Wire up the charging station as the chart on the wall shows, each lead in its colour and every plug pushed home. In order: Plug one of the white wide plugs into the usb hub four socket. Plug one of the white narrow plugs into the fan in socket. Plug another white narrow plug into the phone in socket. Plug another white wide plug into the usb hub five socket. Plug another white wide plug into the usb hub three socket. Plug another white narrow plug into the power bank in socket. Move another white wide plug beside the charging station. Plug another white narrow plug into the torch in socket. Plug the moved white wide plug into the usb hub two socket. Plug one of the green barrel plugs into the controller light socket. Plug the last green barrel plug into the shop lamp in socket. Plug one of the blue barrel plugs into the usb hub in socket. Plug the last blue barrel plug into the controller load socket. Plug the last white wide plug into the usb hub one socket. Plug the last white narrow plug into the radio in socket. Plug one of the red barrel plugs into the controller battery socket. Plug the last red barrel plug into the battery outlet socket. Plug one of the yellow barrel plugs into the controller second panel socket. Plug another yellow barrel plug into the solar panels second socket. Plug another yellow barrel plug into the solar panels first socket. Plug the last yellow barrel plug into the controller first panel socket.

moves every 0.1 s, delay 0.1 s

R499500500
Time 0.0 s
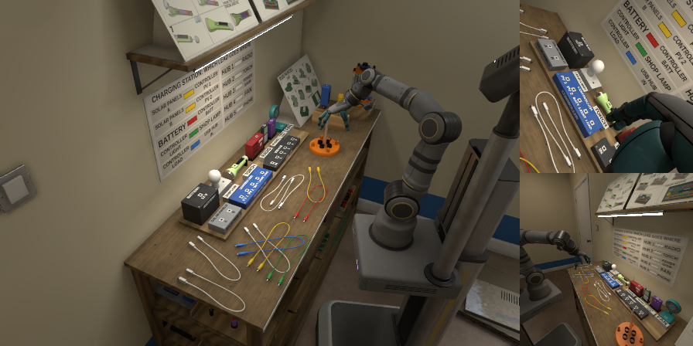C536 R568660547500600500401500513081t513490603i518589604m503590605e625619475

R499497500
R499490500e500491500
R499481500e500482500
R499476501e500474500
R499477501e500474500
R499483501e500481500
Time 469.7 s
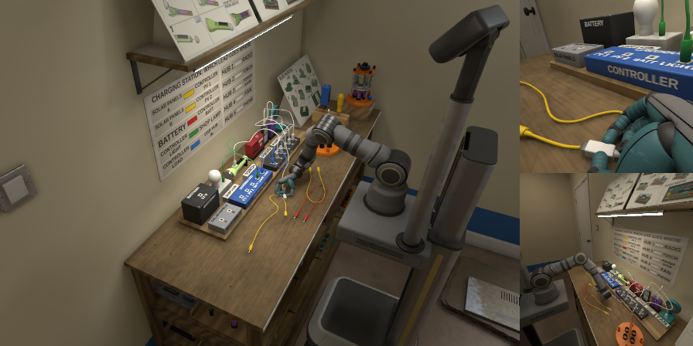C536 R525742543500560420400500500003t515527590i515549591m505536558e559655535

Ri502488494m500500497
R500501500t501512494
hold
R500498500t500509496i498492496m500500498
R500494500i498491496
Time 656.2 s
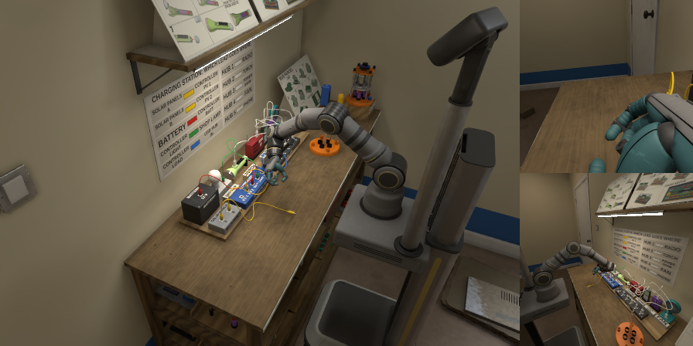C536 R520709524551563441424500435013t514521591i514557592m505536563e560639523

R506548508497495497500
R502539503
R501530501
R500518500
hold
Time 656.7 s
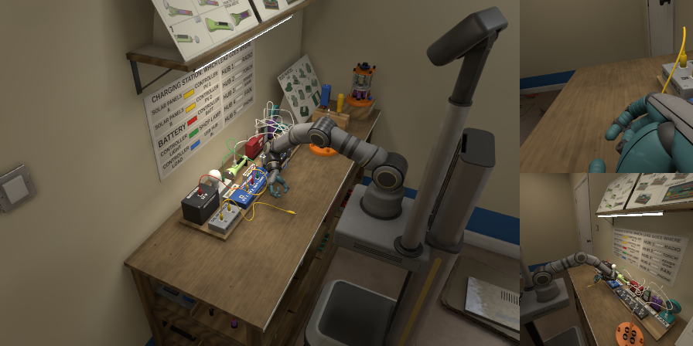C536 R523727528559557442430500429013t514521591i514557592m505536563e555655530

hold
hold
hold
R507505494e498497495
R514512487e497495491
R521520479
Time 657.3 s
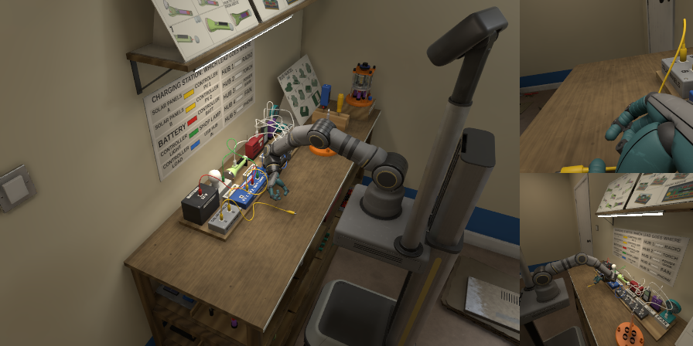C536 R523730528558557442430500429013t514521591i514557592m505536563e554656530

R524525475
R520527479
R514526486
R507520493
R503514498
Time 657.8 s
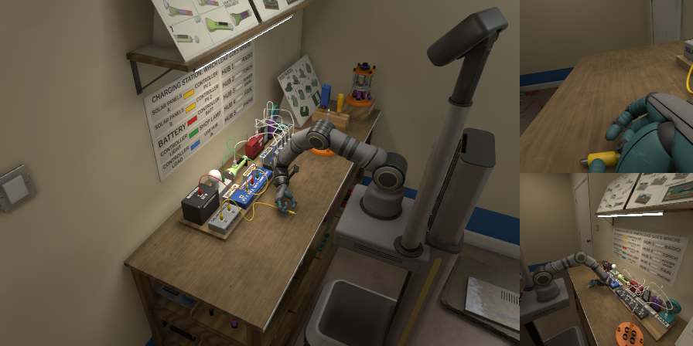C536 R531740519558557442430500429013t514521591i514557592m505536563e553656527

hold
hold
Rm500501503
hold
Rm500501504
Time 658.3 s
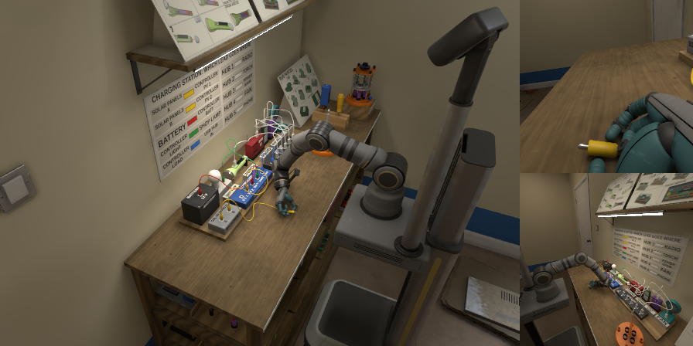C536 R531742518558558443430499429013t514521591i514557592m505536559e553657527

hold
Rt501505500i501495500m500500504
hold
Ri501495500m500500503
Ri500495500
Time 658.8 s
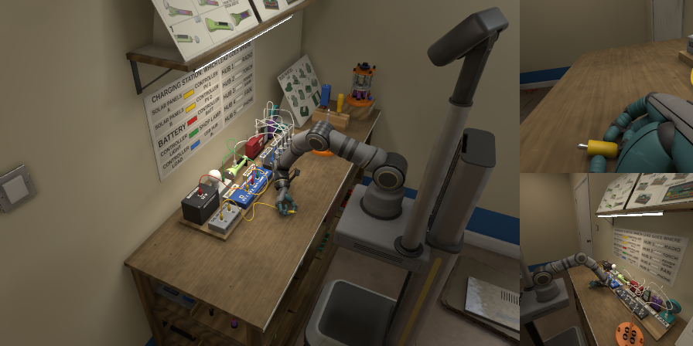C536 R531742518557559443430499429008t514525591i515553592m505537559e553657527

Ri500495500
Rt500501500i500495500
Rt500502500i500499500
R503505500t500502498i500497498
Rt501507496i502492495m500500501
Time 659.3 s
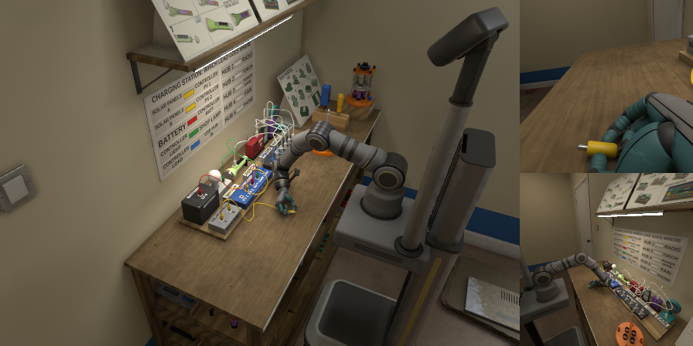C536 R531742518557559443430499429004t514526591i515549592m505536559e553657527

Rt501511494i502488493m500500499
Rt502512494i503488493m500500498
Rt502512494m500500498
Ri498490495m500500498
Ri502490495m500500498
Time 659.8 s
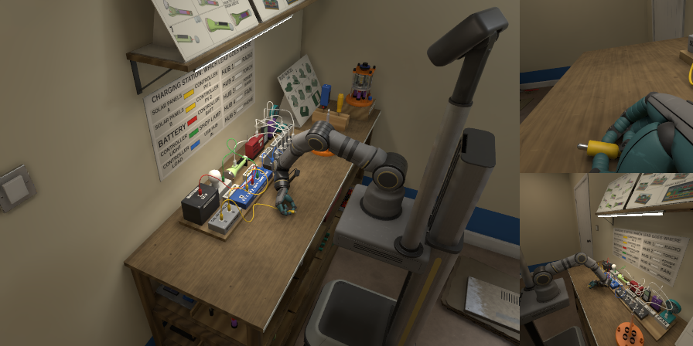C536 R531742518558559443430499429002t514527590i516546590m505537555e553657527

R502503501t502513494m500500498
R502500501i501489494
R502494501
R502486501
R501476501
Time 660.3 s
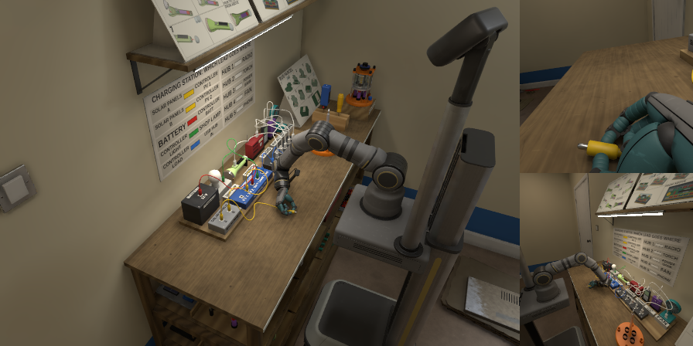C536 R532742518558558443430500429002t513527590i516545590m505538553e553657527

R501467500t502510496i501492497
R500465500t502506497i501495498e506475492
R500468500t502507497e506478492
R500477501t502509496i501493496e504485494
Rt502510495i502492495
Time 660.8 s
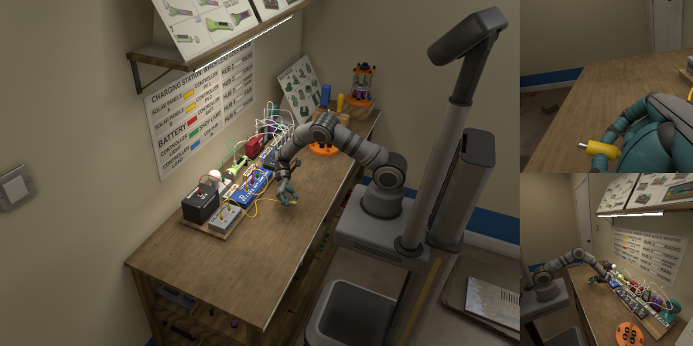C536 R532729518558558443430500429003t514527591i516546591m505538553e555648525

Rt501507497i501495497
R500499500
Ri498495498
hold
hold
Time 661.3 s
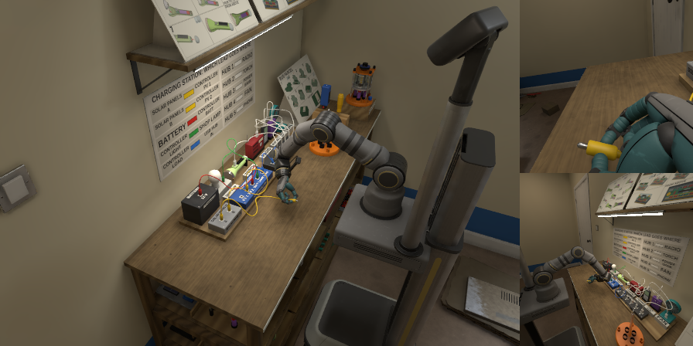C536 R532727518558557443430500429003t514527591i516546591m505538553e556646524

hold
hold
hold
hold
R497495501502502503500
R494489502505504506500
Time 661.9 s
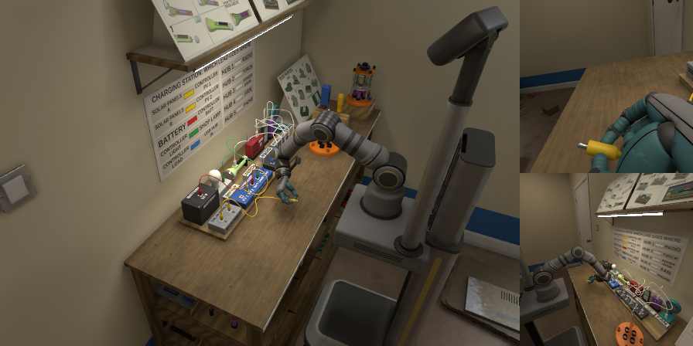C536 R532727518558557442430500429003t514527591i516546592m505538553e556646524

R490482503509508510500
R487477503511510512500
R485474504513511514500
R484473504514512514500
R484473504515512514500
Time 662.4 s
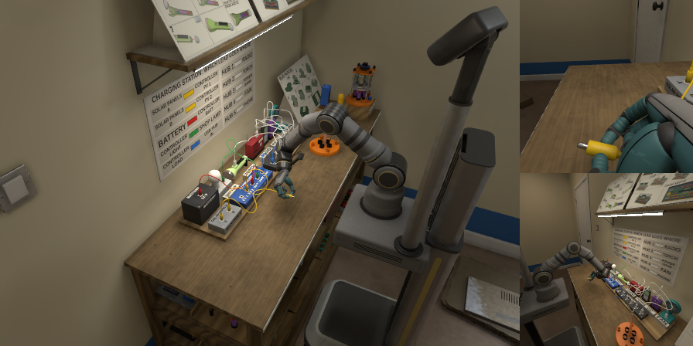C536 R527721519544571445423498436003t514527591i516546592m505538553e561635521

R484473504515512513500
R484473504515512513500
R484473503516512512500
R484473504516513512500
R484473503517513511500
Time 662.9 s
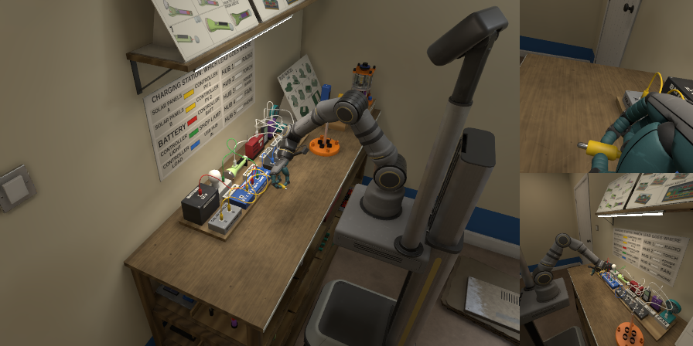C536 R520710521520588457413495450003t514527591i516546592m505538553e573621513

R484474503517513511500
R484475503518513510500
R484478504518513509500
R484482503518513509500
R484487503519513508500
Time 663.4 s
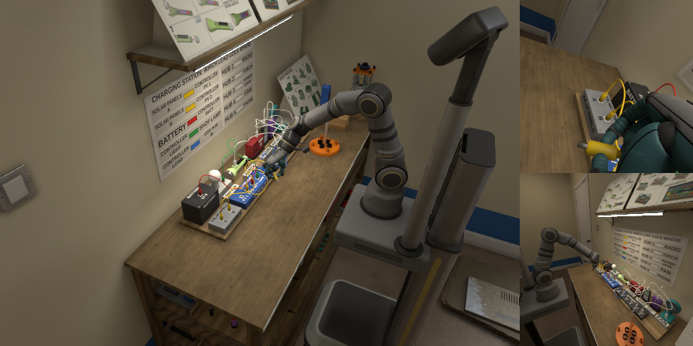C536 R512700523500598479406492466003t514527591i516546592m505538553e587613506

R484492503519513508500
R484495503519513507500
R484498503519513506500t501508497i501493496
R484500503520514505500t501509496i502492495
R485502503519514504500t501511495i502491494
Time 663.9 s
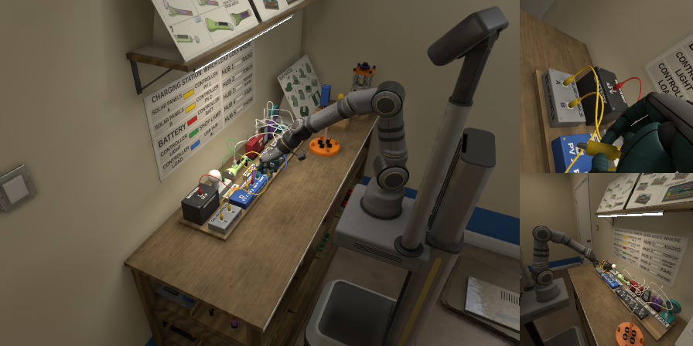C536 R505697525488599508402489482003t514527591i516546592m505538553e595610502

R486502503517512504500t502512494i502490494e493502487
R488502502514510503500t502513494i501489494e489503479
R489501501512508503500t503511495i501490495e487505470
R490500501512508502500t502510496i501492496
R488500502515510502500t502509496i501493496
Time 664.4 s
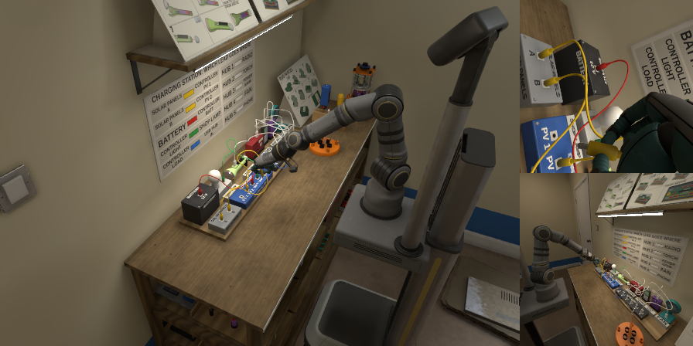C536 R499698527487594532401488496002t513527591i516545591m505538553e592611496

R485499503518512502500t501507497i501494497
R483499503520514502500
R482498502521514502500t502509496i502493496e472569405
R482499502521514501500t502511495i502492495e475589411
R482501502520514500500t502512494i502491494e477604428
